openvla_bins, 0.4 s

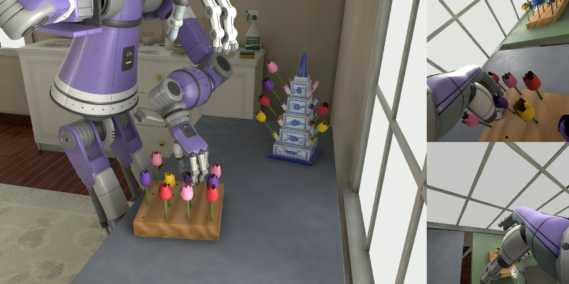R -21 -151 582, -1 92 40, 73 28 -62, 96, tips 15 -12 123, 21 106 124, 4 106 125, -13 107 122. L -58 92 1020, 4 94 35, -66 -24 71, 23, tips 15 -27 124, 24 -66 125, 7 -65 125, -10 -41 64. Base. Camera 622, 1 -92 -40

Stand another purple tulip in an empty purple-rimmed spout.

128 128 128 128 128 128 255 128 128 128 128 128 128 128 128 128 128 128 128 128 109 120 128 128 128 57 128 128 128 128 128 128 128 128 128 128 128 128 128 128 128
